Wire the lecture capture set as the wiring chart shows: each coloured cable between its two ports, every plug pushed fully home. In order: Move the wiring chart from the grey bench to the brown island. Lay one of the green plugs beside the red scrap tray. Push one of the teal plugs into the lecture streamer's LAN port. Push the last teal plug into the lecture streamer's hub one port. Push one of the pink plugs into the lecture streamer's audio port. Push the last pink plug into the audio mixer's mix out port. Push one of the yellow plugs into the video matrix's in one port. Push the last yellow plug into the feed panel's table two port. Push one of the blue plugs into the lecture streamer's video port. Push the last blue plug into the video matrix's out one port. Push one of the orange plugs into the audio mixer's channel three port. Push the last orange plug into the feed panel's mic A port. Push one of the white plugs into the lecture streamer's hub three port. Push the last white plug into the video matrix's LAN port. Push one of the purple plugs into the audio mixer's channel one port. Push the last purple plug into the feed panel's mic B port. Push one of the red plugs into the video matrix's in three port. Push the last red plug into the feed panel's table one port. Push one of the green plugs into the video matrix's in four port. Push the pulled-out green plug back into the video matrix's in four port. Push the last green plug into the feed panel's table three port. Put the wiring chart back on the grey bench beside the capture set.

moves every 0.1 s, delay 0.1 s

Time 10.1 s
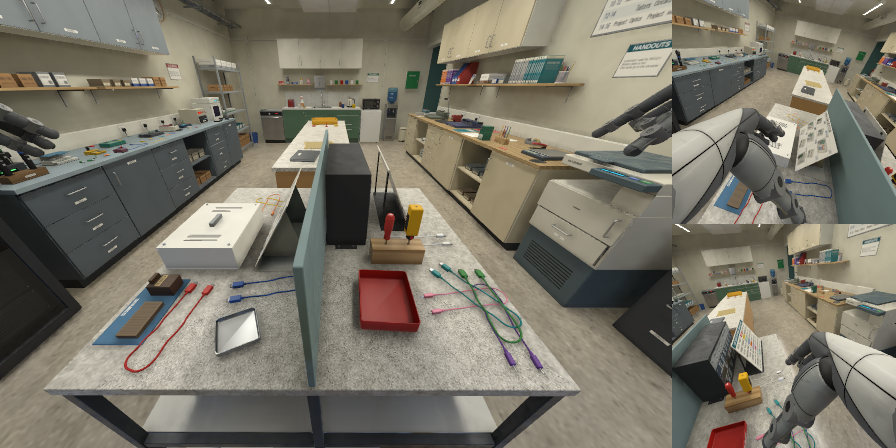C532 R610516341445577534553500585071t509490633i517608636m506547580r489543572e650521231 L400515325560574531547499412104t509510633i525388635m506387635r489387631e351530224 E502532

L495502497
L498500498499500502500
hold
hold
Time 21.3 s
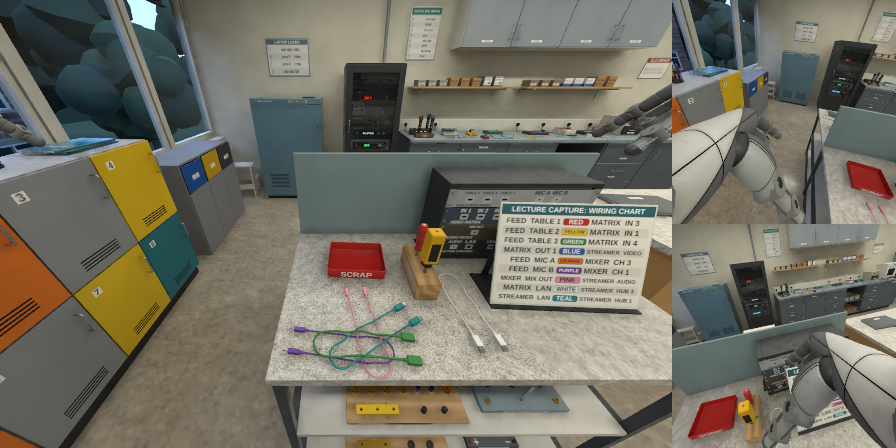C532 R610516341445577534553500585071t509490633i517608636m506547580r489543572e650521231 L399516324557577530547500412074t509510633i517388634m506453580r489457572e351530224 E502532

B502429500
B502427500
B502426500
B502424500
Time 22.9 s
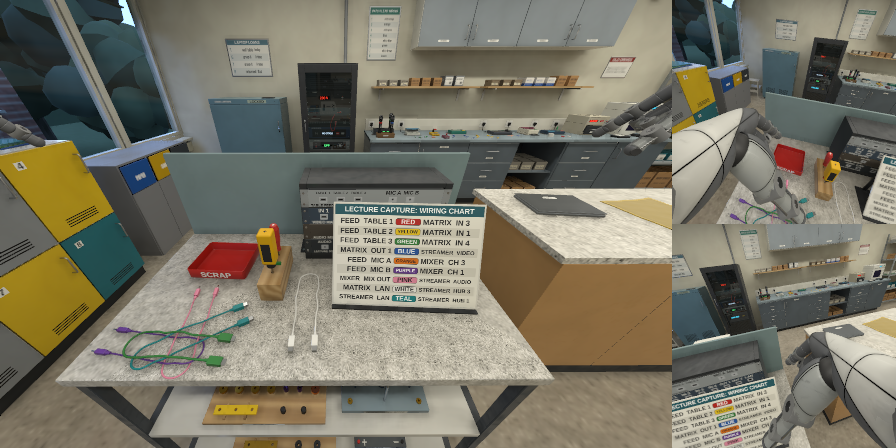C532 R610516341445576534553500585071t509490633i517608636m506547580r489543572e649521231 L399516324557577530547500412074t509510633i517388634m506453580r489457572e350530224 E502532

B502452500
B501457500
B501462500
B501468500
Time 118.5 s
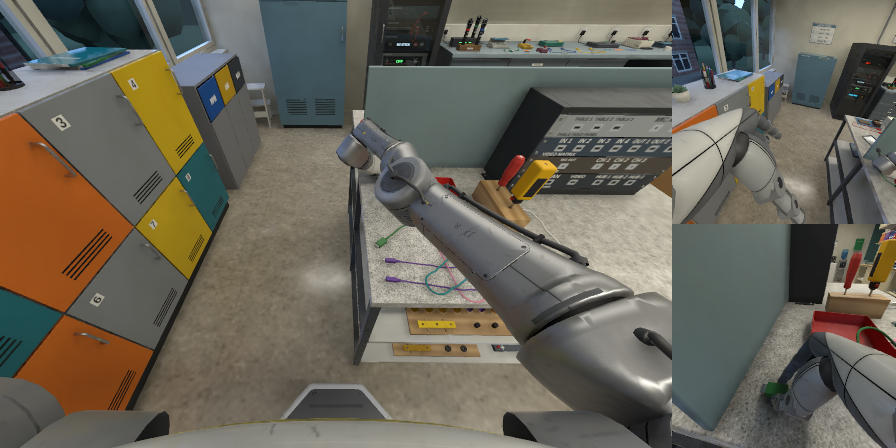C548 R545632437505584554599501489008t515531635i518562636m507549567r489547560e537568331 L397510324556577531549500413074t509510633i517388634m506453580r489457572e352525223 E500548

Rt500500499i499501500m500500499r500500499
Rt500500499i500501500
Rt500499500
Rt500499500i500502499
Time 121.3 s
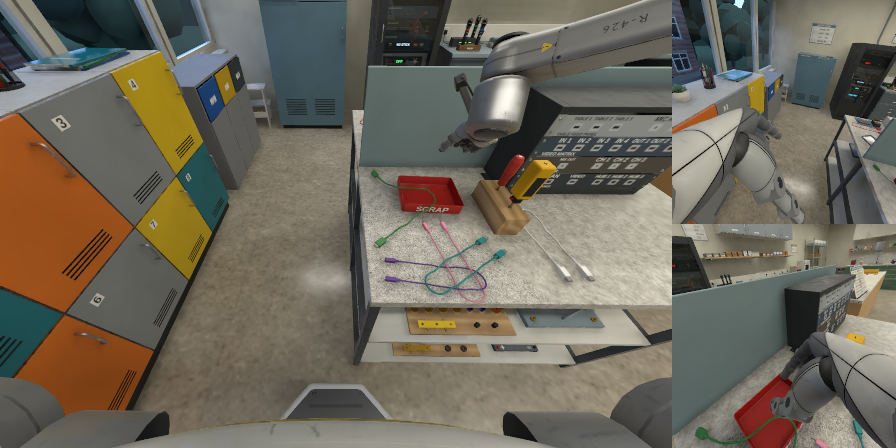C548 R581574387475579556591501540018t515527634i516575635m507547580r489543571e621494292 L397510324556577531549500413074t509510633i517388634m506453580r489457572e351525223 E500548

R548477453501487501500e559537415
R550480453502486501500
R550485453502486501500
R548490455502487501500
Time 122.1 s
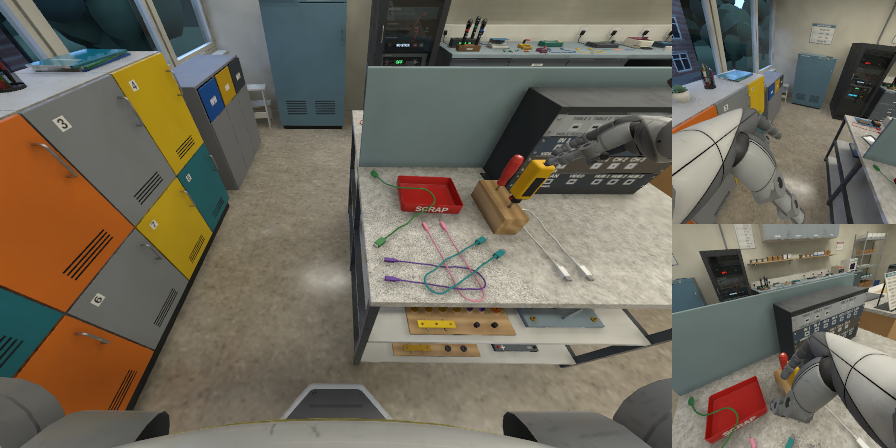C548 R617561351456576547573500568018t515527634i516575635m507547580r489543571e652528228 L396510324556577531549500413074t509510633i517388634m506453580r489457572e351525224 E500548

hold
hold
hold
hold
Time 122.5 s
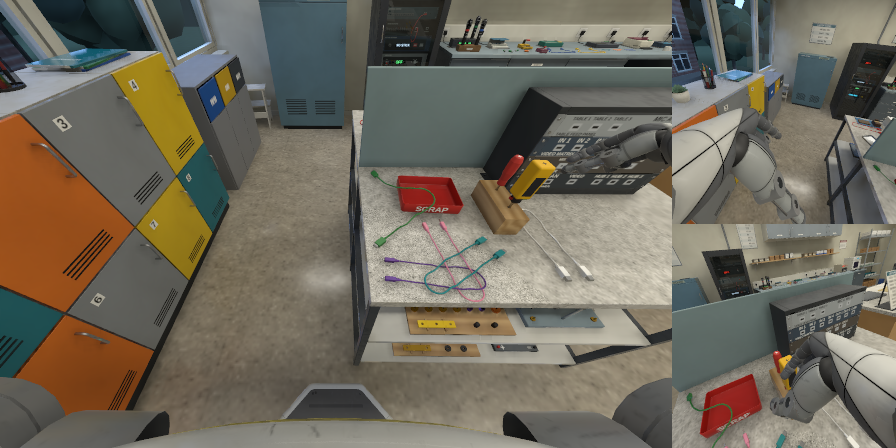C548 R621562347454576547572500570018t515527634i516575635m507547580r489543571e652531223 L396510325556577531549500413074t509510633i517388634m506453580r489457572e351525224 E500548

hold
R500498498
hold
hold
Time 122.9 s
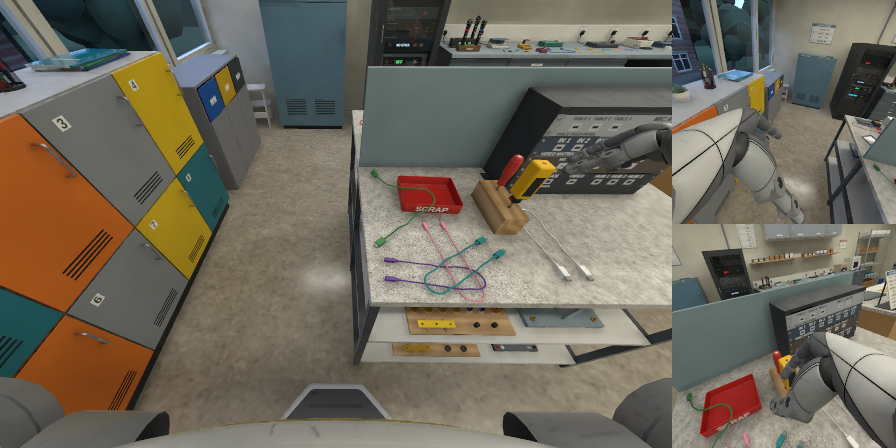C548 R621562347454576546572500570018t515527634i516575635m507547580r489543571e652531223 L396510324556577531549500413074t509510633i517388634m506453580r489457572e351525224 E500548

hold
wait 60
R515497502500503500500e501504499
R531497504500507500500e500503501
R539511503500518500500e500499500
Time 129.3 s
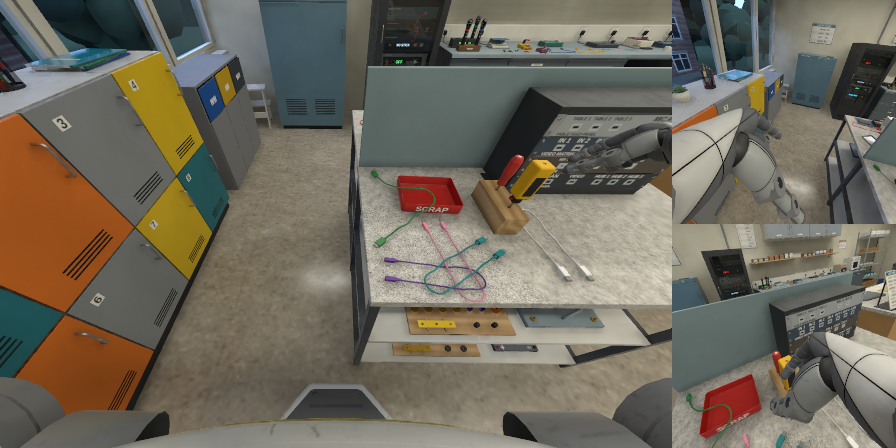C548 R625561348456576548574501568018t515527634i516575635m507547580r489543571e652532223 L396510324556577531549500413074t509510633i517388634m506453580r489457572e351525224 E500548

R537528500500529500500e500494505
R525542496500535500500e501489513
R511548492500537500500e500477529
R494549487500537499500e497463550
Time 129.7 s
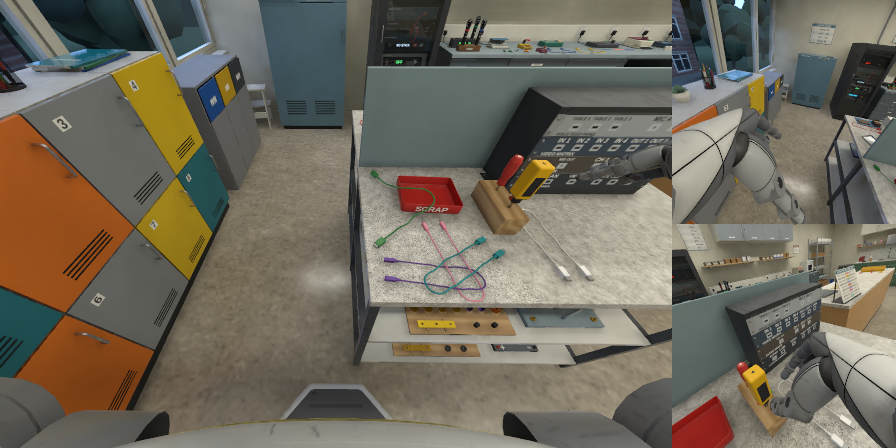C548 R638574348477576561594502534018t515527634i516575635m507547580r489543571e652528228 L396510325556577531549500413074t509510633i517388634m506453580r489457572e351525224 E500548

R479548484500537499500
R467544482500537499500
R461540482500537499500
R458538481499537499500
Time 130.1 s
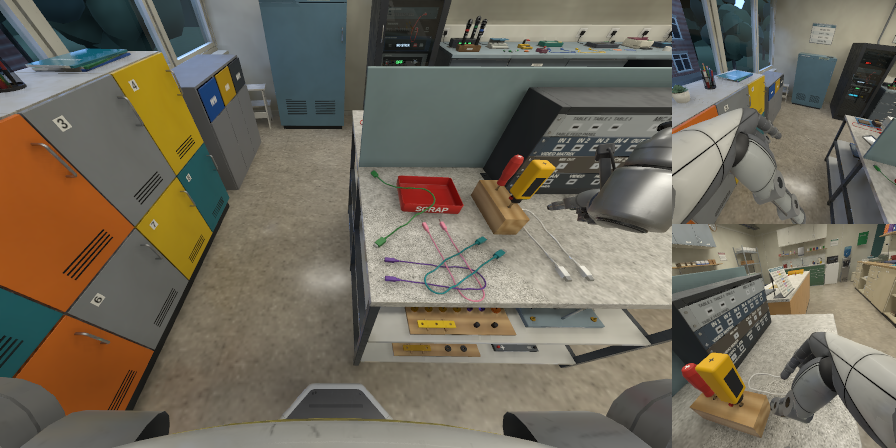C548 R631593342510575566598502482018t515527634i516575635m507547580r489543571e646513263 L396510325556577531549500413074t509510633i517388634m506453580r489457572e351525224 E500548

R456537481499536499500e449505612
R455535482499536499500e445518598
R455534484499536499500e450529579
R460533486499533500500e459536558
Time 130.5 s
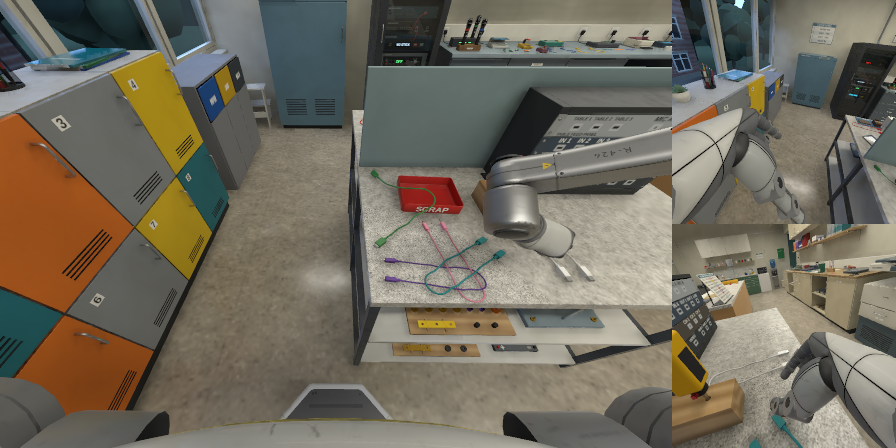C548 R617606335538574555581502441018t515527634i516575635m507547580r489543571e631516295 L396510324556577531549500413074t509510633i517388634m506453580r489457572e351525223 E500548

R467532490499527500500
R481528494499517501500
R492524498499507501500
R499514499
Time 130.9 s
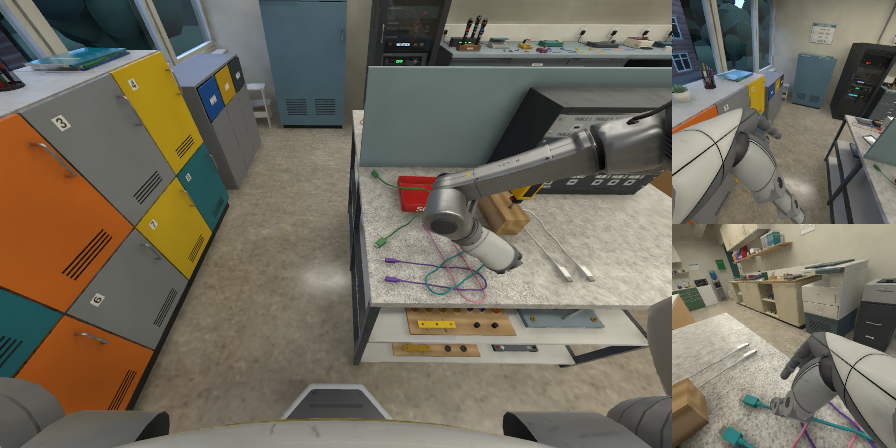C548 R604619331557574536553500415018t515527634i516575635m507547580r489543571e619529314 L396510324556577531549500413074t509510633i517388634m506453580r489457572e352525223 E500548

R500505499500500501500
hold
hold
R501500499
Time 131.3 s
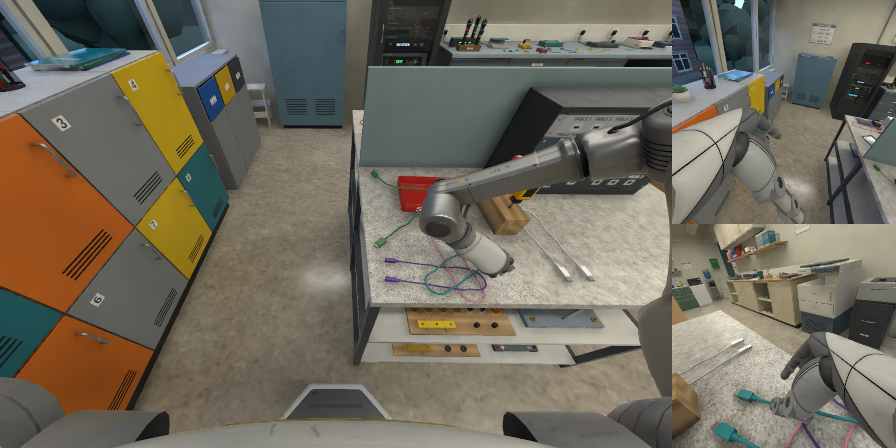C548 R604623331557575535552501414018t515527634i516575635m507547580r489543571e618532315 L396510324556577531549500413074t509510633i517388634m506453580r489457572e351525223 E500548

hold
R502500499
R502500500
hold
hold
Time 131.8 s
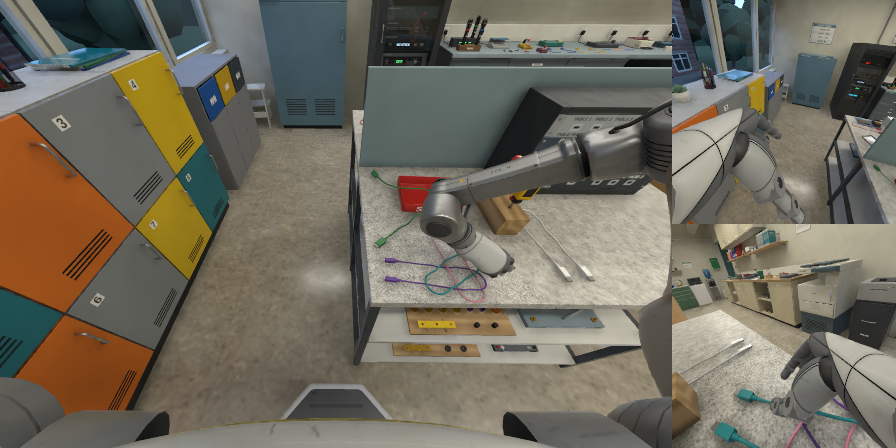C548 R604623331557575535552501415018t515527634i516575635m507547580r489543571e618532315 L396510324556577531549500413074t509510633i517388634m506453580r489457572e351525223 E500548

hold
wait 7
R511503507500501500500
R521505515500502500500
R526507518500503500500
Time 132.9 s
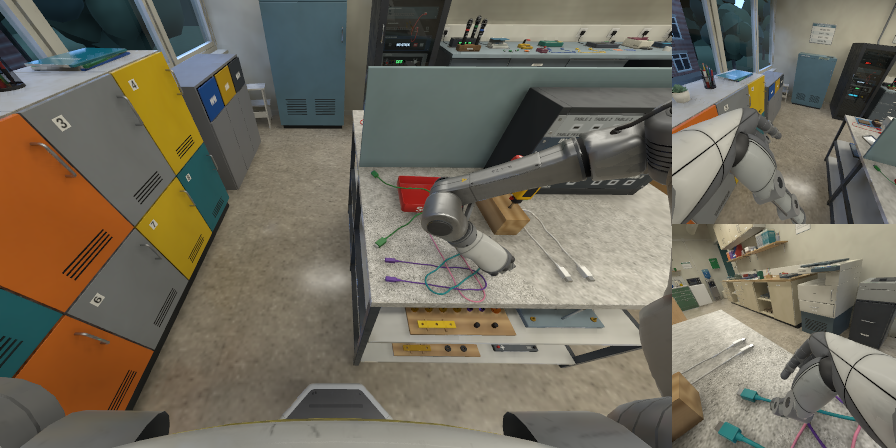C548 R608624334557575534551500414018t515527634i516575635m507547580r489543571e619532314 L396510324556577531549500413074t509510633i517388634m506453580r489457572e352525223 E500548

R525509517
R521511515501501499500
R517511512501501499500
R511512508
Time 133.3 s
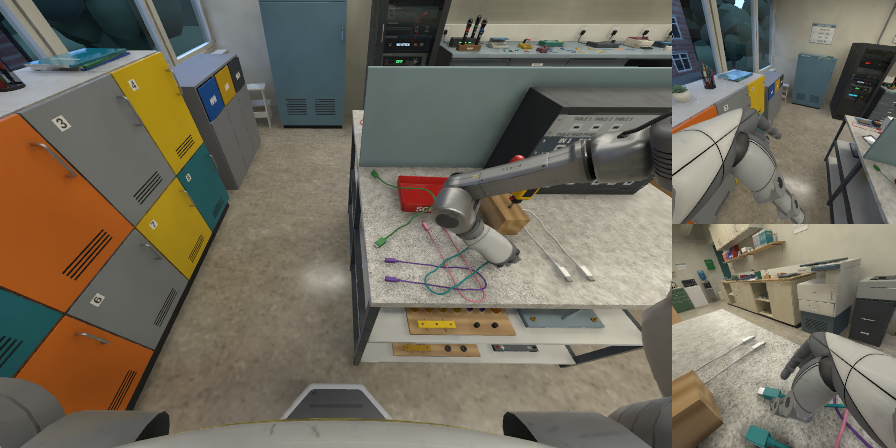C548 R616628340559574532548500412018t515527634i516575635m507547580r489543571e620534313 L396510324556577531549500413074t509510633i517388634m506453580r489457572e351525223 E500548

R508512505
R505511502
R503510500
R501506499
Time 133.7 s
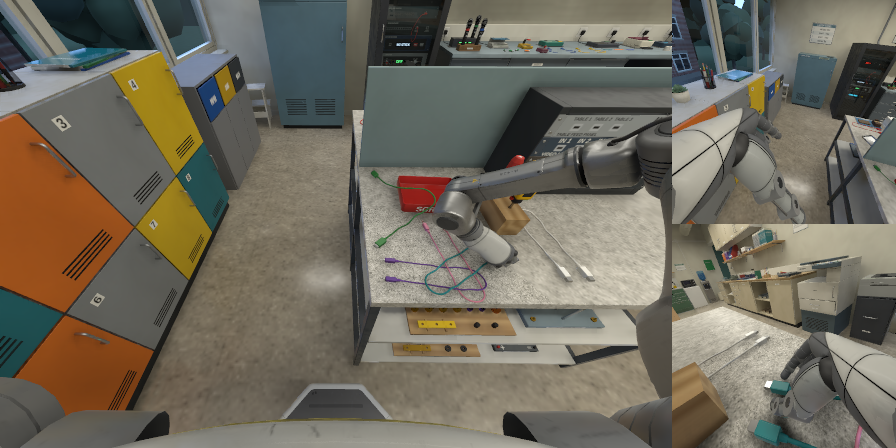C548 R619633342559574532548500412017t515527634i516575635m507547580r489543571e620538314 L396510324556577531549500413074t509510633i517388634m506453580r489457572e351525223 E500548

hold
Rt501503500i500498500
Rt501504500i500497500
Ri500497500
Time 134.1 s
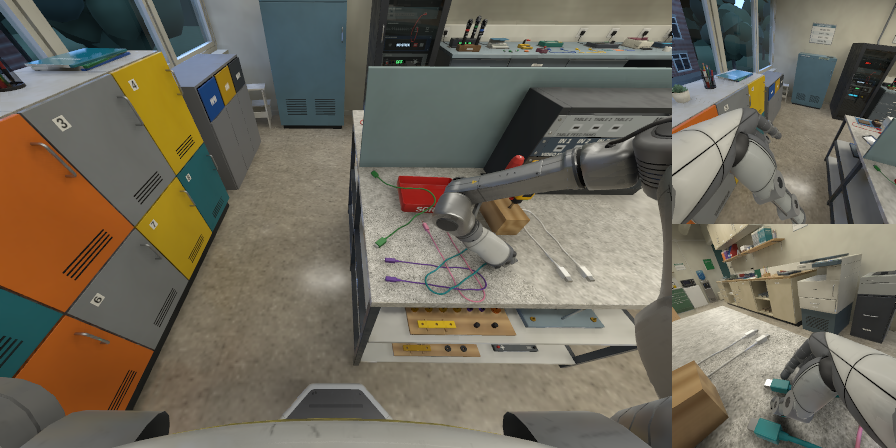C548 R619633343559574533548501412016t515528634i517574635m507547580r489543571e620538314 L396510324556577531549500413074t509510633i517388634m506453580r489457572e351525223 E500548

Rt501505500i500497500
Ri500497500
Rt501505500i500496500
Rt501506499
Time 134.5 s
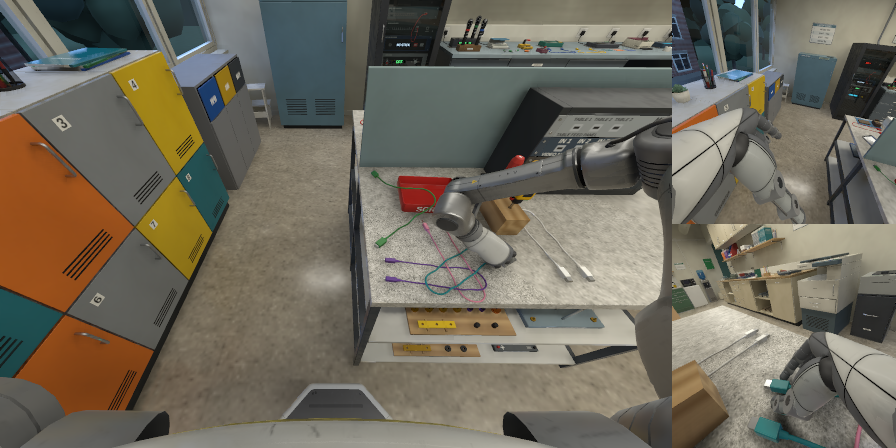C548 R619633343559574533548501412013t515530635i517571635m507547580r489543571e621538314 L396510324556577531549500413074t509510633i517388634m506453580r489457572e352525223 E500548

Rt501507499i500496500
Ri500496500
Ri500496500
Rt501506500i500496500
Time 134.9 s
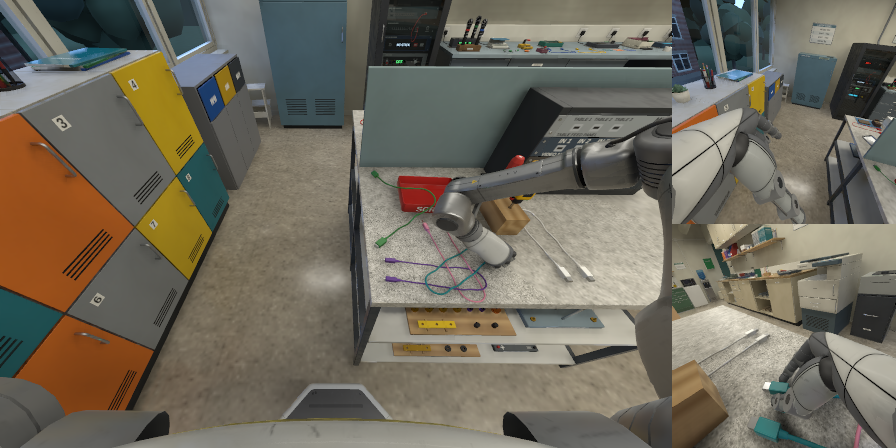C548 R619633343559574533548501412008t516532635i517566635m507547580r489543571e621538314 L397510324556577531549500413074t509510633i517388634m506453580r489457572e352525223 E500548

Ri500496500
Rt501507499i500496500
Rt501504499i500499500
Rt501511497i501494498m500500499r500500499
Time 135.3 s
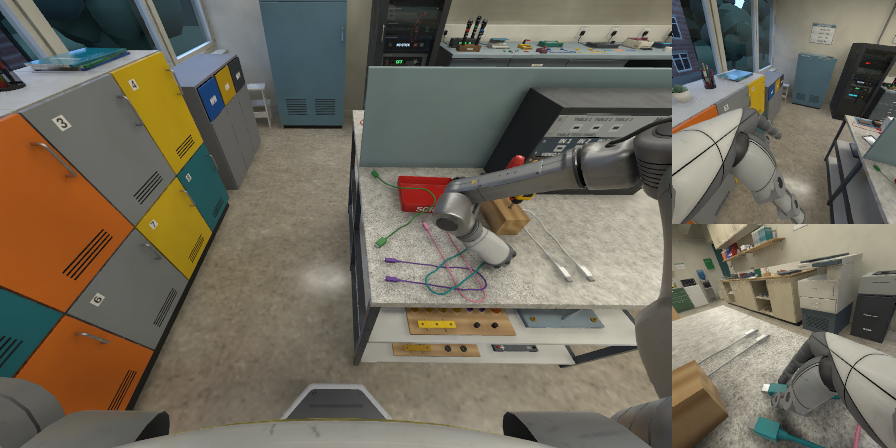C548 R619633343559574533548501412006t516533635i517563636m507547580r489543571e621538314 L397510324556577531549500413074t509510633i517388634m506453580r489457572e352525223 E500548

Rt502517495i502488495m500500496r500500497
Rt502521493i503484493
Rt502520493i503485494m500500497r500500497
Rt502520494m500500497r500500497
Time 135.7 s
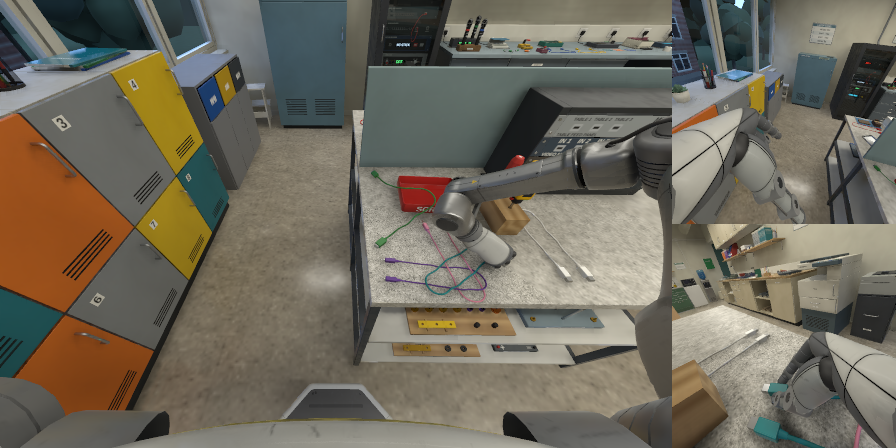C548 R619634343559574533548501412003t516535635i517561635m507547577r489543568e621538314 L397510324556577531549500413074t509510633i517388634m506453580r489457572e352525223 E500548

Rt502519494m500500497r500500497
Rt502519494m500500497r500501497
Rt502519494m500500497r500501497
Rt502519494m500500497r500501497
Rt502519494m500500497r500501497
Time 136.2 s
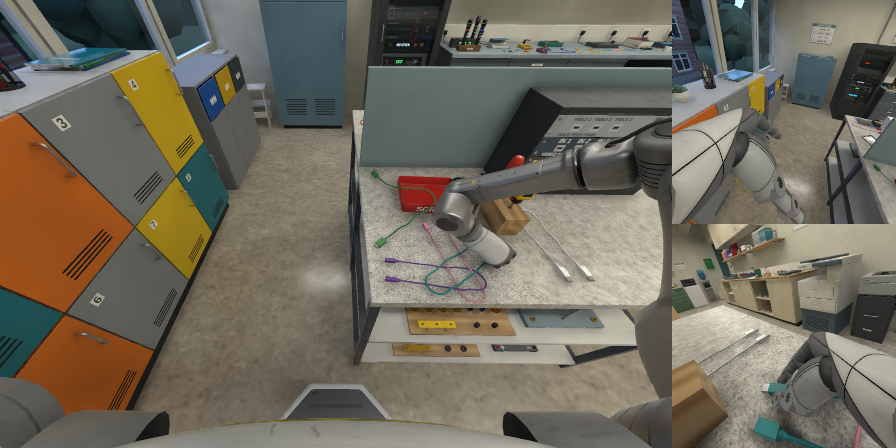C548 R619634343559574533548501412003t516535634i518562635m507548571r489545562e621538314 L397510324556577531549500413074t509510633i517388634m506453580r489457572e352525223 E500548

Rt502519494m500500497
Rt502519494m500501497r500501498
Rt503519494r500502499
Rt503519494
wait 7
R502486498t503523492i502482493
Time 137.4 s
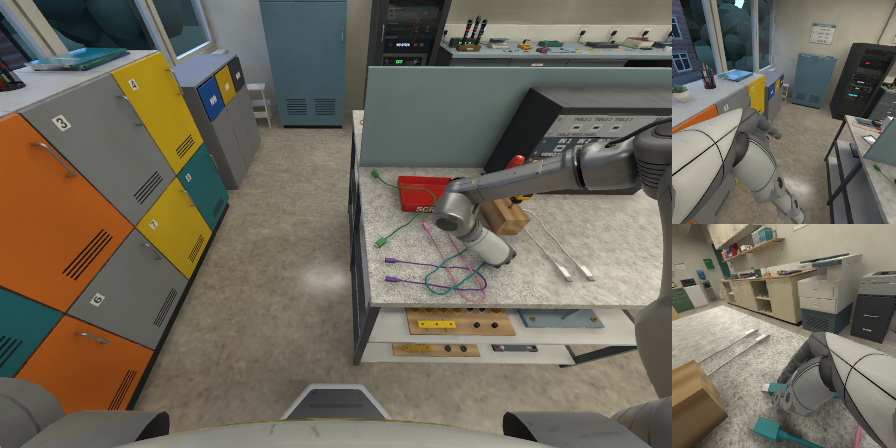C548 R619634343559574533548501412004t516535634i518562635m507549568r489547560e621538314 L397510324556577531549500413074t509510633i517388634m506453580r489457572e352525223 E500548

R502467498499498500500t505533487i505473487
R501448498499493500500t505533486i505471486e507461486
R500437497500488500500t505533486i506470485
R499431498500485500500t505532486
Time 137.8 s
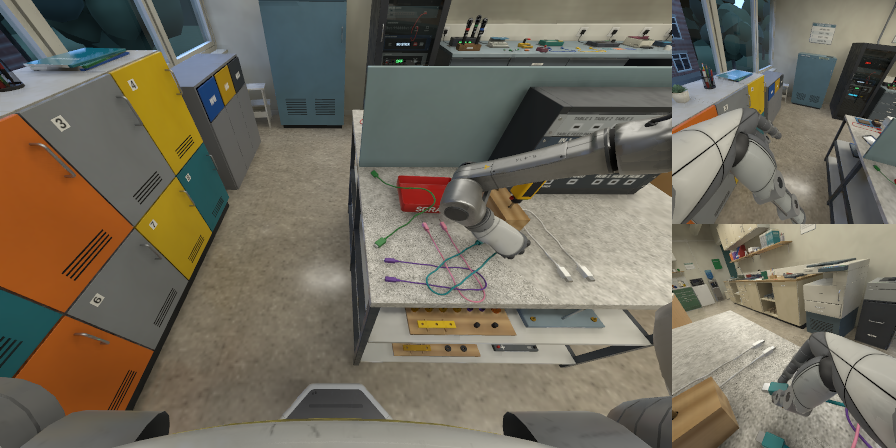C548 R619619342556574536554500416003t516536634i517562635m507549568r489547560e622529310 L396510324556577531549500413074t509510633i517388634m506453580r489457572e351525223 E500548

R499430499500483499500t505532486
R499430500500483499500t505532486
R499429500500483499500t505532486
R498429500500484499500t505532486e512467458
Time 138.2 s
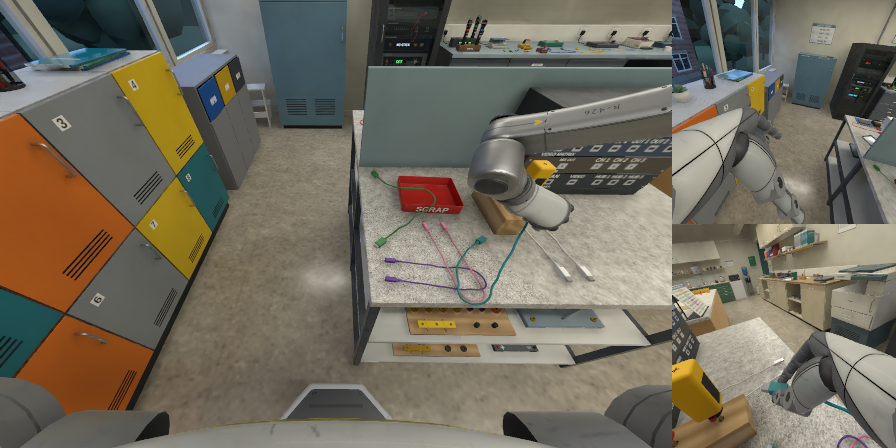C548 R617586343544575550575501434002t516537634i517562635m507549568r489547560e631507291 L396510324556577531549500413074t509510633i517388634m506453580r489457572e351525223 E500548

R498429500500484499500t505532486e512472457
R497429500500483499500t505532486e512480456
R497429501501483499500t505532486e513486457
R497430501501483499500t505532486e511491461
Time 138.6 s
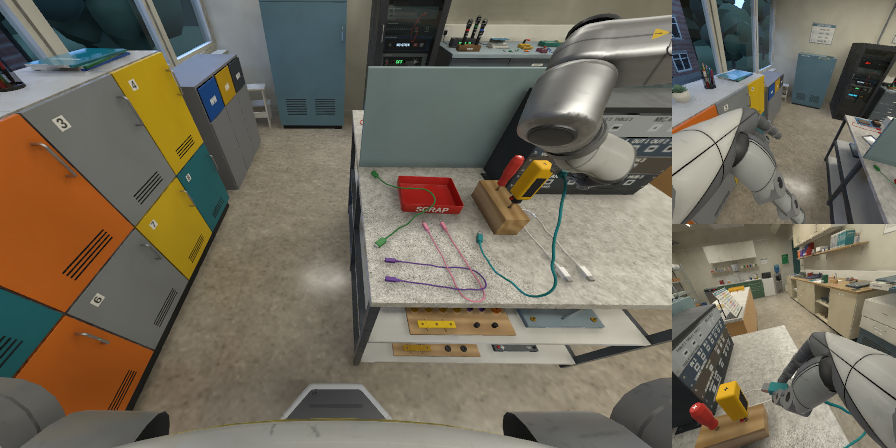C548 R616560344532575558587500451002t516537634i517562635m507549568r489547560e635499276 L396510324556577531549500413074t509510633i517388634m506453580r489457572e351525223 E500548

R496429502501483499500t505532486e509493466
R495429502500483500500t505532486e506495472
R494429503500483500500t505532486e504495477
R494431503501484499500t505532486e501495483
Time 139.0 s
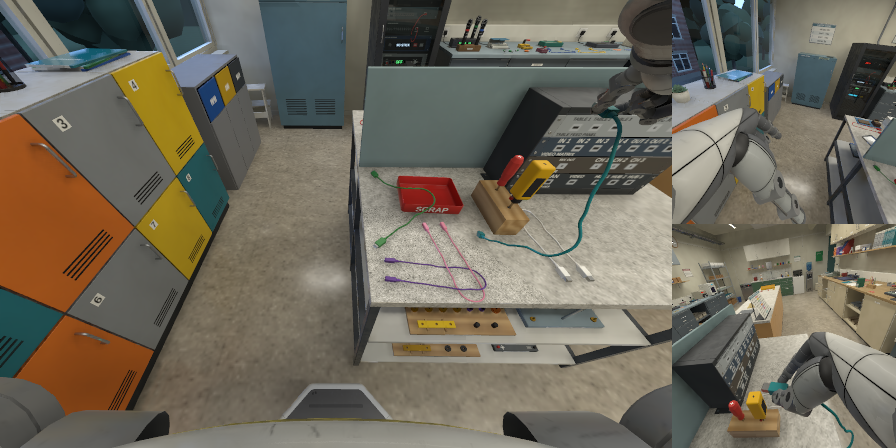C548 R612528345515575564597500477002t516537634i517562635m507549568r489547560e639496259 L396510324556577531549500413074t509510633i517388634m506453580r489457572e351525223 E500548

R494433503502484499500t505532486e499494487
R494442503501486500500t505532486e497492492
R495452503501489500500t505532486
R496463502501494500500t505532486
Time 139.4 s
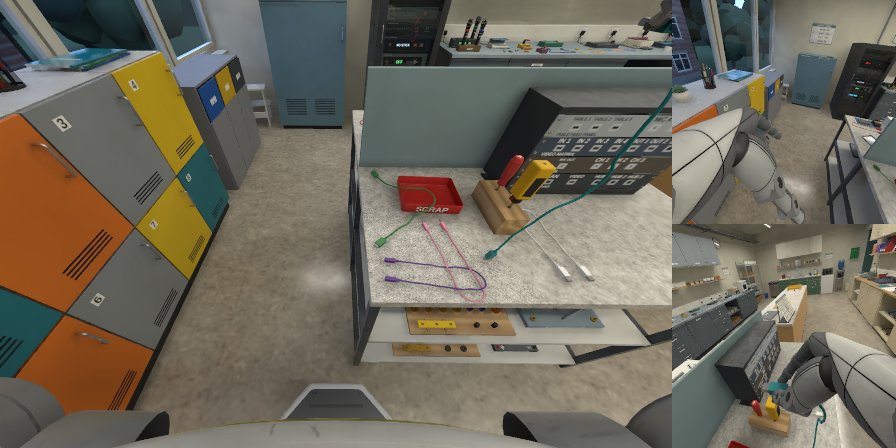C548 R610506347503575566600500494002t516537634i517562635m507549568r489547560e639494256 L396510324556577531549500413074t509510633i517388634m506453580r489457572e351525224 E500548

R496472501501497500500t504529488i505473487
R497484500t503526490i504475489
Rt503519494i503482493m500500499r500500499
Rt502515496i501486495
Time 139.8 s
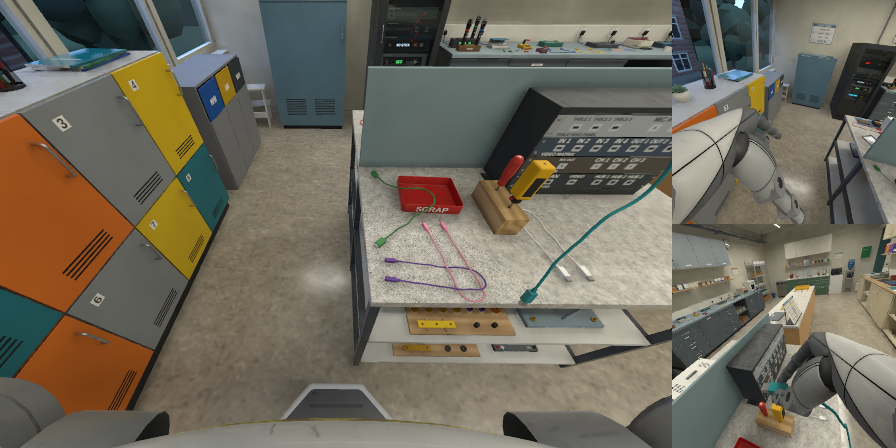C548 R608497347501575567600500499003t516537634i519562635m507549568r489547560e637491256 L396510324556577531549500413074t509510633i517388634m506453580r489457572e351525223 E500548

Rt502515495
hold
hold
hold
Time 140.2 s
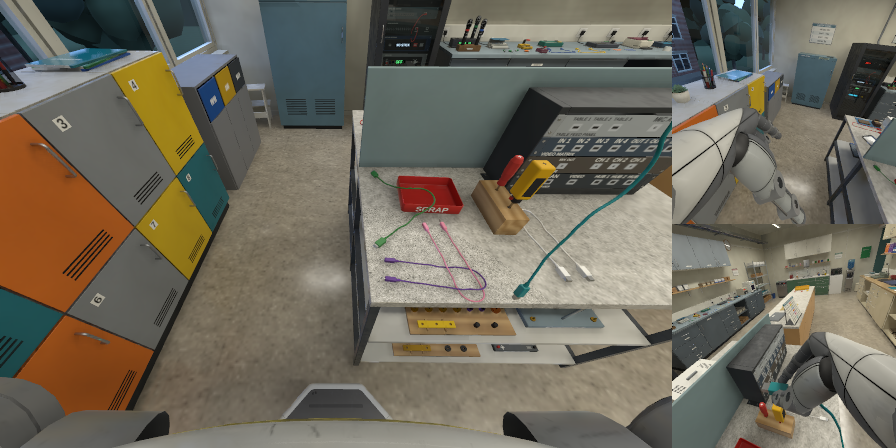C548 R608497347501574567600500499003t516536635i517563635m507549567r489547559e637491256 L396510324556577531549500413074t509510633i517388634m506453580r489457572e351525223 E500548

hold
hold
hold
hold
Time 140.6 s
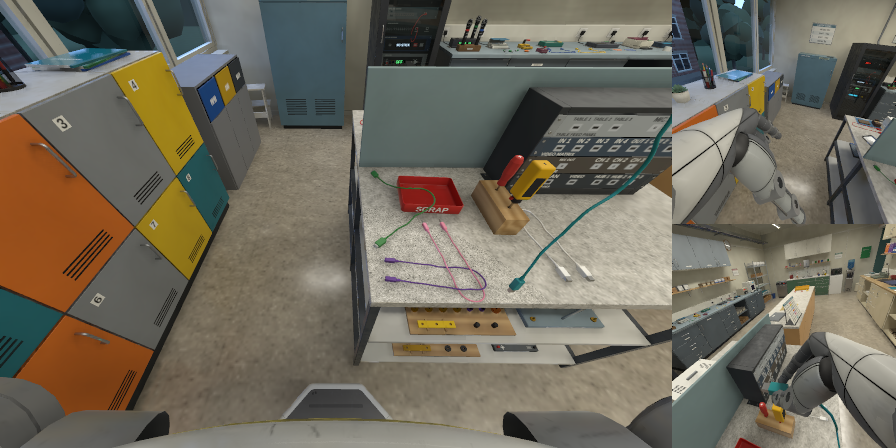C548 R608497347501574567600500499003t516536634i517563635m507549567r489547559e637491256 L396510324556577531549500413074t509510633i517388634m506453580r489457572e351525223 E500548

hold
hold
hold
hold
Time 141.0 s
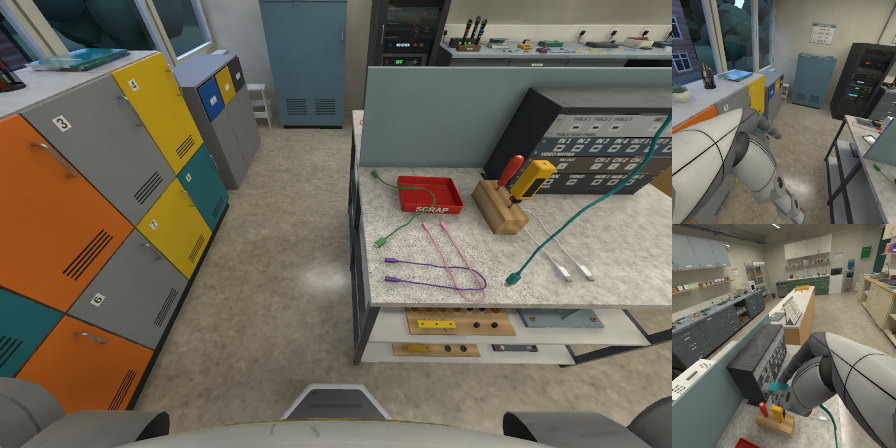C548 R608497347501574567600500499003t516536634i517563635m507549567r489547559e637491256 L396510324556577531549500413074t509510633i517388634m506453580r489457572e351525223 E500548

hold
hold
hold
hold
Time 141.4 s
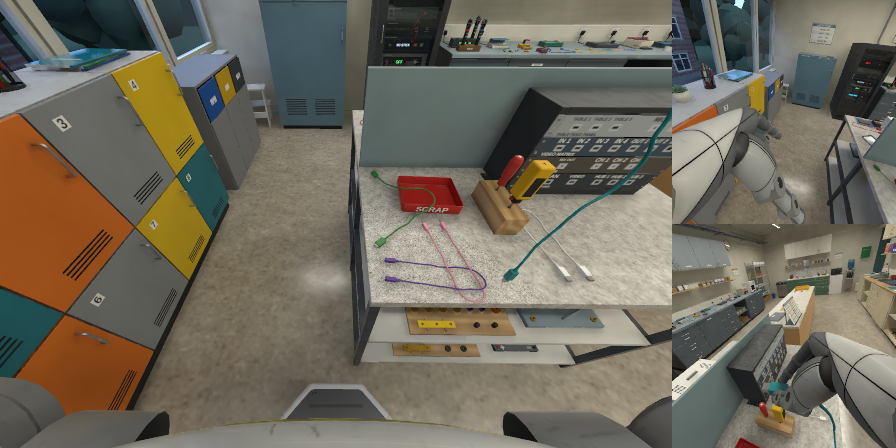C548 R608497347501574567600500499003t516536634i517563635m507549567r489547559e637491256 L396510324556577531549500413074t509510633i517388634m506453580r489457572e351525223 E500548

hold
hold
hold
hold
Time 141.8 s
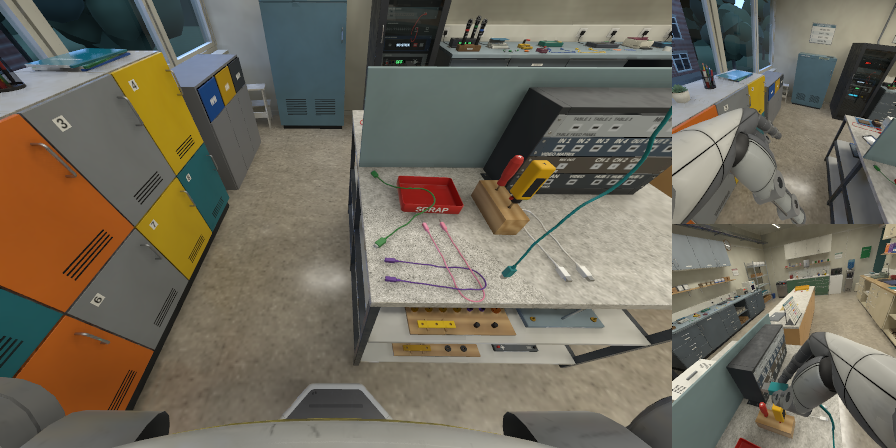C548 R608497347501574567600500499003t516536634i517563635m507549567r489547559e637491256 L396510324556577531549500413074t509510633i517388634m506453580r489457572e351525223 E500548

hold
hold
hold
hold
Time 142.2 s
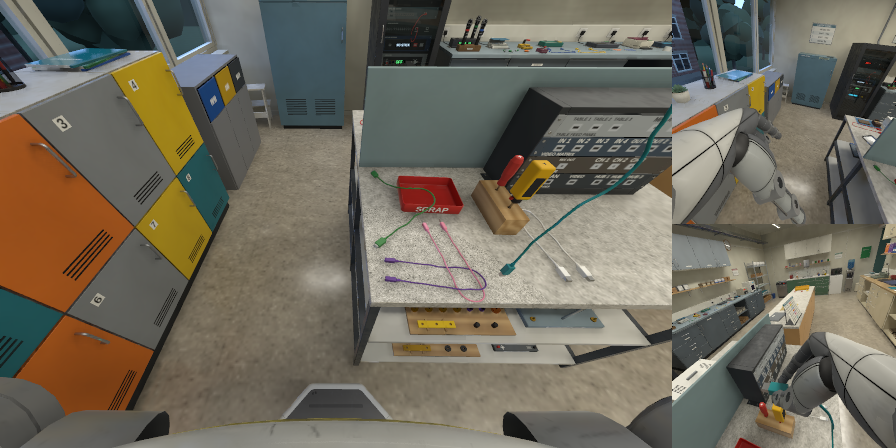C548 R608497347501574567600500499003t516536634i517563635m507549567r489547559e637491256 L396510324556577531549500413074t509510633i517388634m506453580r489457572e351525223 E500548

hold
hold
Rt502515495i503485494m500500501r500500501
hold
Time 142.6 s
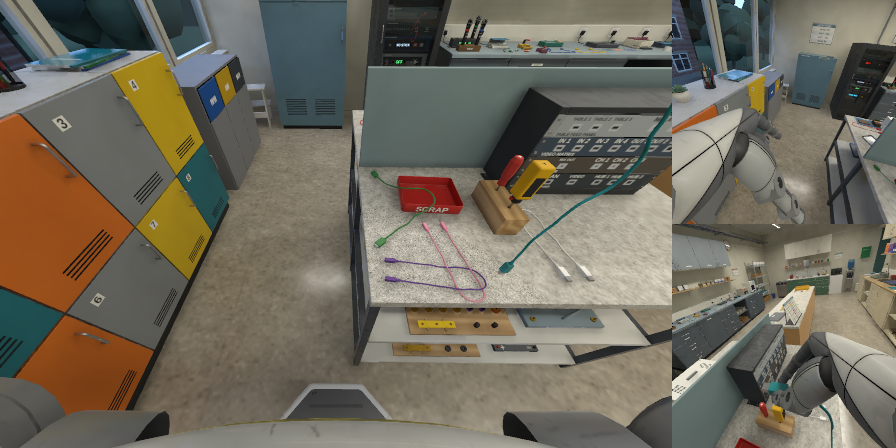C548 R608497347501574567600500499003t516536634i517563635m507549567r489547559e637491256 L396510324556577531549500413074t509510633i517388634m506453580r489457572e351525223 E500548

hold
hold
hold
hold
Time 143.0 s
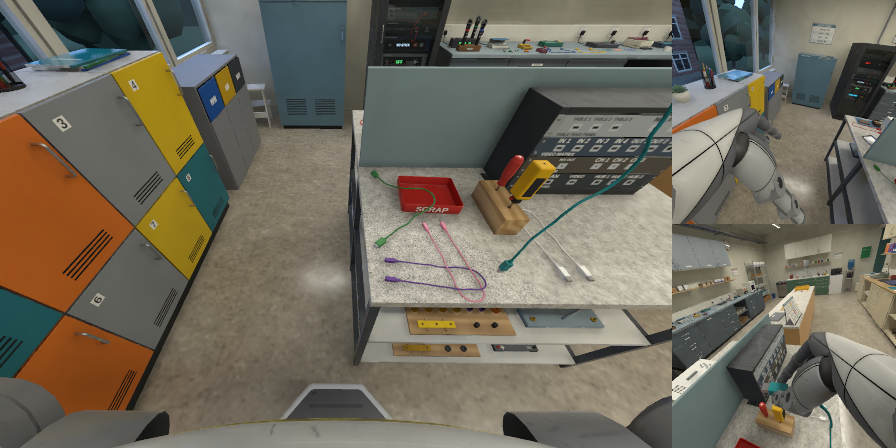C548 R608497347501574567600500499003t516536634i518562635m507549568r489547560e637491256 L396510324556577531549500413074t509510633i517388634m506453580r489457572e351525223 E500548

hold
hold
hold
hold
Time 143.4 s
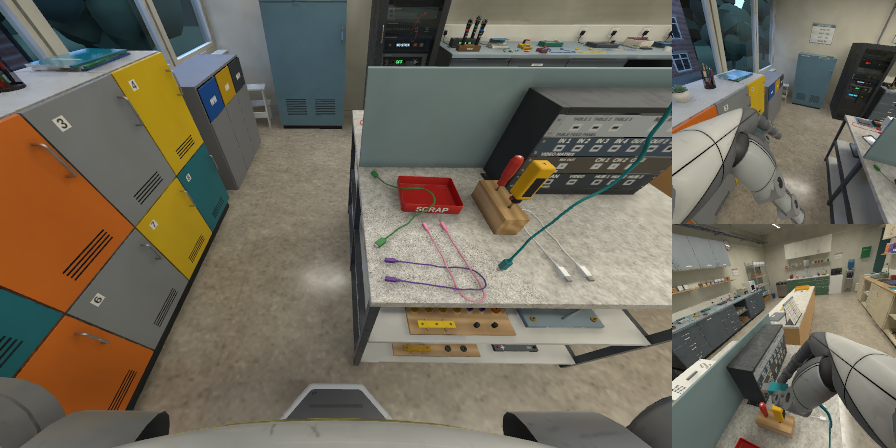C548 R608497347501574567600500499003t516536634i518562635m507549568r489547560e637491256 L396510324556577531549500413074t509510633i517388634m506453580r489457572e351525223 E500548

hold
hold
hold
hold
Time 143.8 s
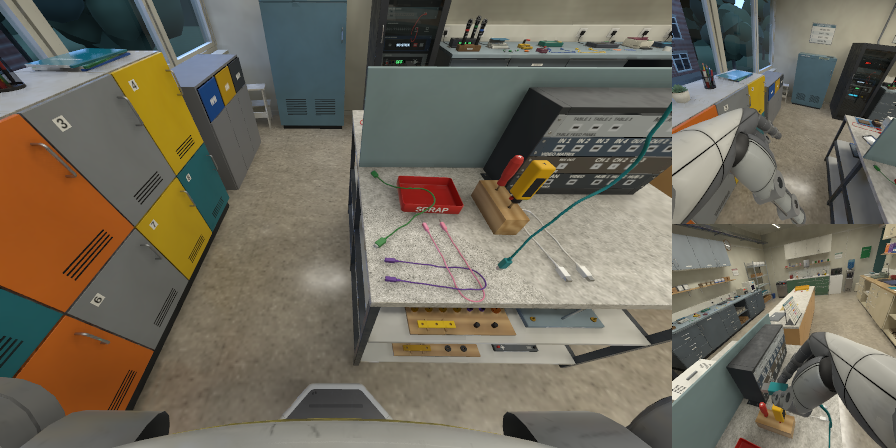C548 R608497347501574567600500499003t516536634i518562635m507549568r489547560e637491256 L396510324556577531549500413074t509510633i517388634m506453580r489457572e351525223 E500548

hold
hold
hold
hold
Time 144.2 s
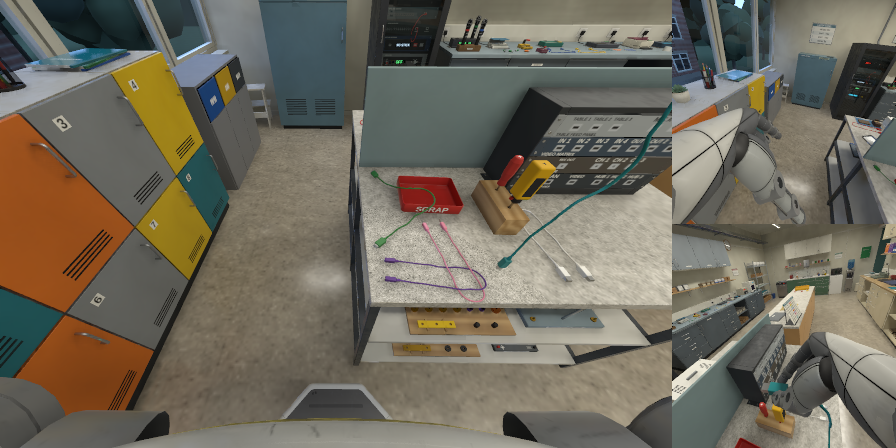C548 R608497347501574567600500499003t516536634i518562635m507549568r489547560e637491256 L396510324556577531549500413074t509510633i517388634m506453580r489457572e351525223 E500548

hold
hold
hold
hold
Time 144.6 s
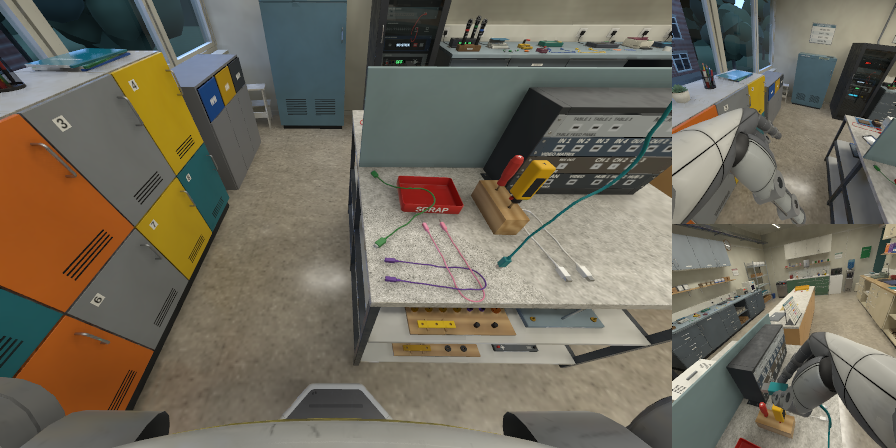C548 R608497347501574567600500499003t516536634i518562635m507549568r489547560e637491256 L396510324556577531549500413074t509510633i517388634m506453580r489457572e351525223 E500548

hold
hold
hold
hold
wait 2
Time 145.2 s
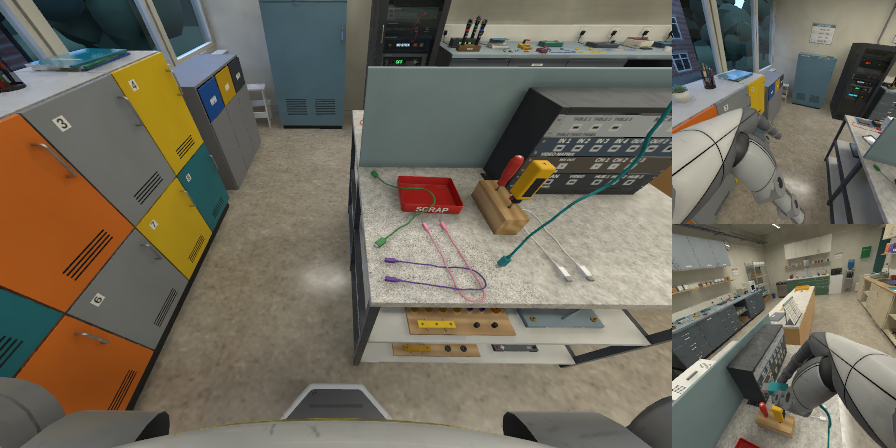C548 R608497347501574567600500499003t516536634i518562635m507549568r489547560e637491256 L396510324556577531549500413074t509510633i517388634m506453580r489457572e351525223 E500548

B500496500
B500490500
B500482500
B500474500
B500466500
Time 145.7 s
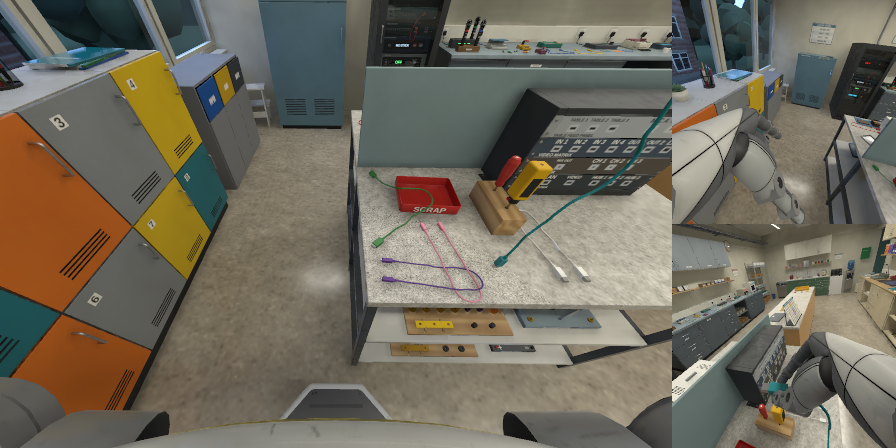C548 R608496347501574567600500499003t516536634i518562635m507549568r489547560e640491256 L397511324556577531549499413074t509510633i517388634m506453580r489457572e354525224 E500548

B500460500
R503500499 B500454499
B500447499
B500441500
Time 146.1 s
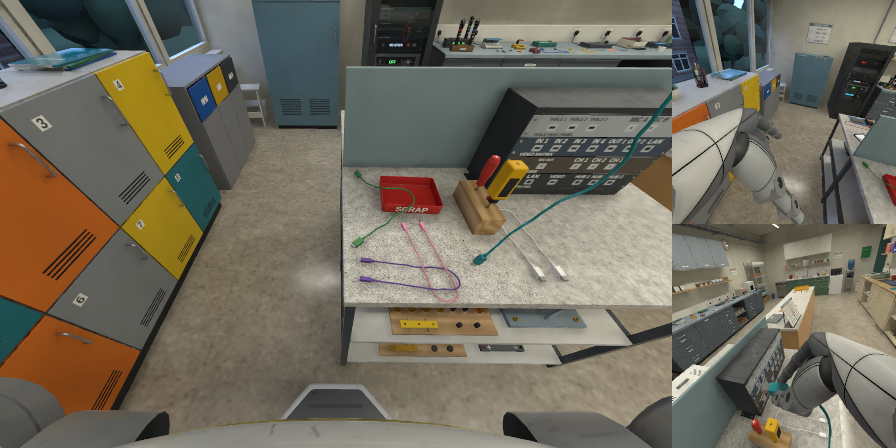C548 R608497347501574567600500499003t516536634i518562635m507549568r489547560e637491256 L397510324556577531549500413074t509510633i517388634m506453580r489457572e351525223 E500548

B500437500
B500433499
B500430499
B500428500
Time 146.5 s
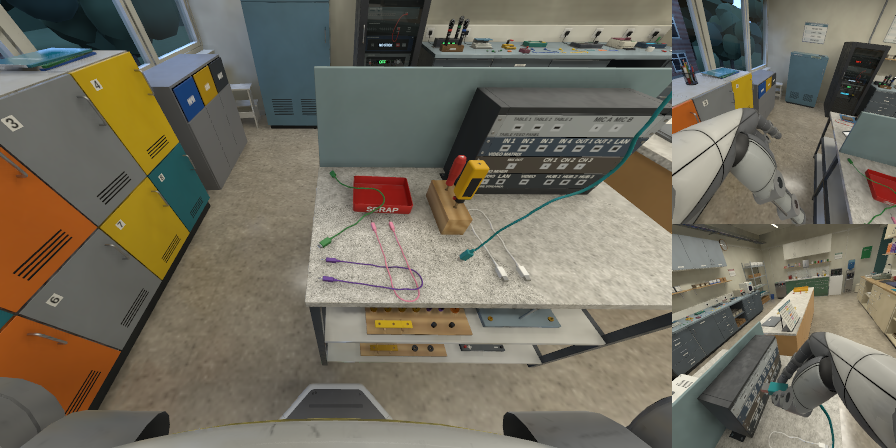C548 R608497348501574567600500499003t516536634i518562635m507549568r489547560e637491256 L397510324556577531549500413074t509510633i517388634m506453580r489457572e352525223 E500548

B500426500
B500424499
B500424499
B500426500
